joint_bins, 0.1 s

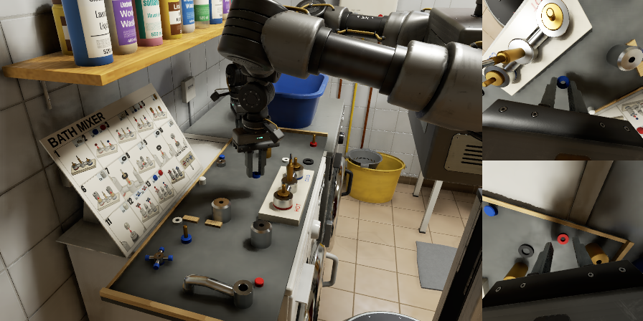R joints 97 21 -124 65 -64 19 106, 640 -282 898, 0 0 -100, 50 -87 0, 38. L joints 103 2 -115 95 -64 11 130, 496 32 936, 1 0 -100, 80 60 1, 22. Torso joints 755. Base. Camera 274 831 1407, 27 -84 -47, -95 -31 -1

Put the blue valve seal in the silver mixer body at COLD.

128 128 128 128 128 128 128 89 131 120 130 132 129 129 140 33 128 128 128 128
